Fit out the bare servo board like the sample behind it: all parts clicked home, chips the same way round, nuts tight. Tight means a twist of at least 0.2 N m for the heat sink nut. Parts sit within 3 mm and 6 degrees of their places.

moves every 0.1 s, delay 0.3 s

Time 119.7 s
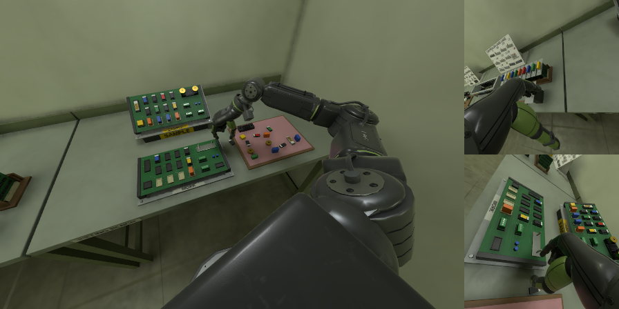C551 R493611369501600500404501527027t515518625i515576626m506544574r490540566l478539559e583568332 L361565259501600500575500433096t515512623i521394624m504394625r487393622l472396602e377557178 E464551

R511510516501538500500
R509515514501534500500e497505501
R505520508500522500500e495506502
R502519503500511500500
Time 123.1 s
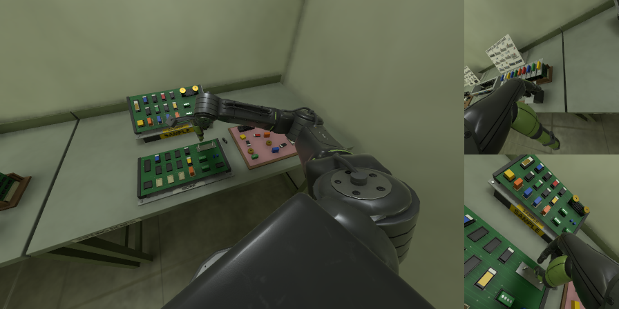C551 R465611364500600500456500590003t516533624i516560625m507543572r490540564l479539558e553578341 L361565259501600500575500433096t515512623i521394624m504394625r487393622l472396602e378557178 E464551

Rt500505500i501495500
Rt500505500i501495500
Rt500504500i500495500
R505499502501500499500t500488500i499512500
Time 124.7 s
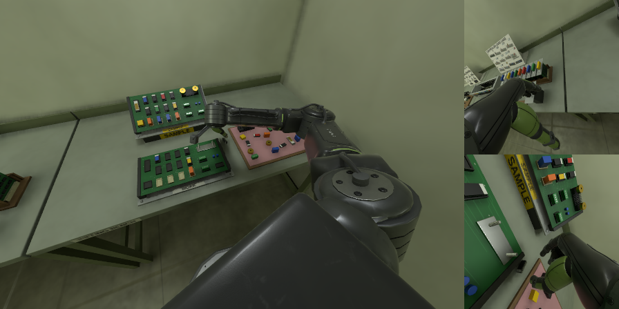C551 R489619380540587528442500582028t515517625i515577625m506544574r490540566l479539560e561575340 L361565259501600500575500433096t515512623i521394624m504394625r487393622l472396602e377557178 E464551

R501499499
hold
hold
R501507500
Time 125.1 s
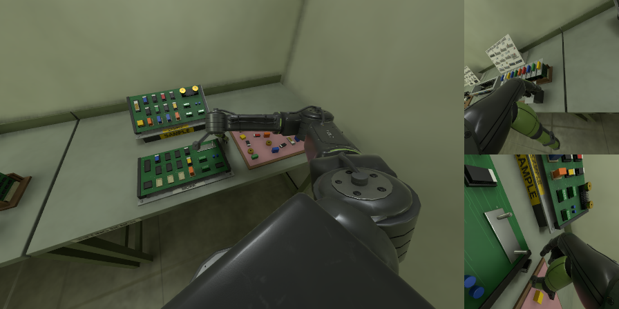C551 R490622379541586529442500582028t515517625i515577625m506544574r490540566l479539560e561576340 L361565259501600500575500433096t515512623i521394624m504394625r487393622l472396602e377557178 E464551

R502515500500501501500
R502518499
R502516499t500506500i500496500
R501510499
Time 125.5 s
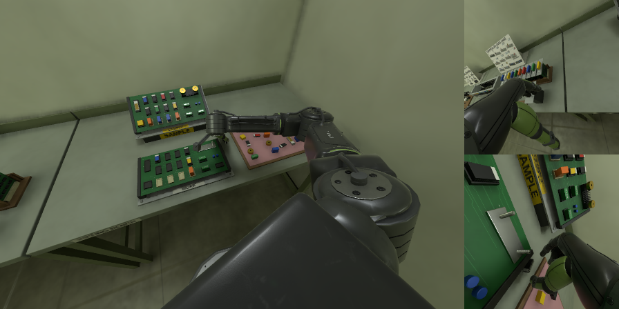C551 R490625379541587529443500582028t515517625i515577625m506544574r490540566l479539560e561577340 L361565259501600500575500433096t515512623i521394624m504394625r487393622l472396602e377557178 E464551

R501504500t500505500i500496500
Rt500505500i500496500
Ri500496500
Rt501505500i500496500
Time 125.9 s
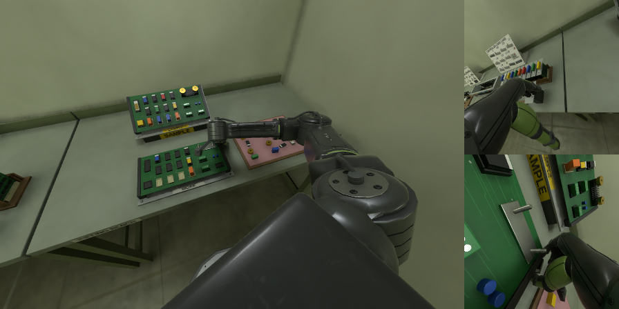C551 R490630379541587529443500582021t514522625i515573625m506544574r490540566l479539560e561579339 L361565259501600500575500433096t515512623i521394624m504394625r487393622l472396602e377557178 E464551

Rt501505500i500496500
R501499500t501501500i500500501
R501493500498499502500t501505498i500496499l500500499
R502487500496499505500t501509498i501491498m500500497r500501498l500500498
R503486501493497510500i501492498r500500497l501500497
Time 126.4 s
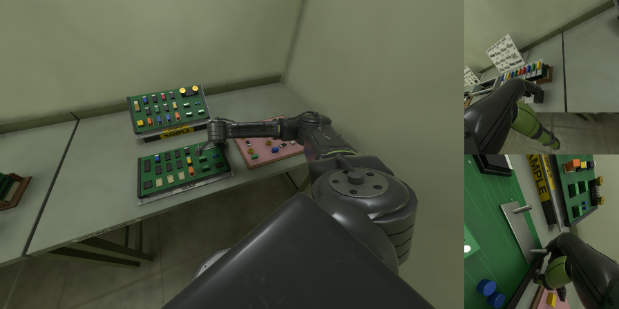C551 R490630380541587529443500582016t514525625i515570626m507544574r490540566l479539560e561579339 L361565259501600500575500433096t515512623i521394624m504394625r487393622l472396602e377557178 E464551

R504489501489496515500t500504499i501496499m500500497
R505491502486495518500t500505499i501495499m500500497r500500497l501501497
R505492502486495518500m500500497r500500497
R507494503486495517500t501506499i501494499m500500497l500501498
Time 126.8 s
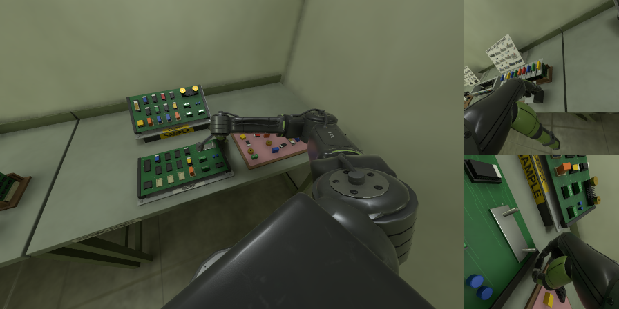C551 R490625380527594520440500580015t515527624i515570625m507544571r490540563l479539557e568575338 L361565259501600500575500433096t515512623i521394624m504394625r487393622l472396602e377557178 E464551

R507497504485495517500t501508498i501493498m500500497r500501497l500501498
R506500505484495517500t501509498i501491498m500500497l500500498
R506502505484495517500t501510498i501490498m500500497r500501497l500501498
R505503504485495517500t501511498i501489498m500501498r500501498l500501498
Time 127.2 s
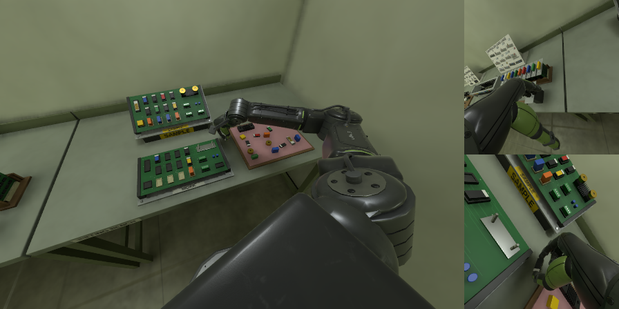C551 R491624380504600503434501575015t515527624i516570625m507544567r490540560l479540554e579571334 L361565259501600500575500433096t515512623i521394624m504394625r487393622l472396602e377557178 E464551

R504505503484495516500t500507499i500493499m500501498r500501498
R504507502484495515500t500504499i500496499m500501500
R502507501485495515500t501505499i501494499m500500501r500501501l500500501
R501509500488496511500t501507498e492511501
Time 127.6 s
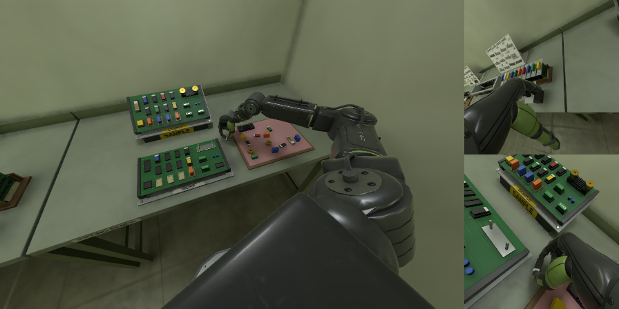C551 R492625381480596479428500570015t515527624i515569625m507544564r490542557l478541552e582572332 L361565259501600500575500433096t515512623i521394624m504394625r487393622l472396602e377557178 E464551

R501509500493498507500t501508498i501492498r500501500l501500500
R500505499497499503500t500507498i500493498m500500499
Rt500504499i500495499m499500500l501500500
R500499499500500500500m500500501r500499501l500499501
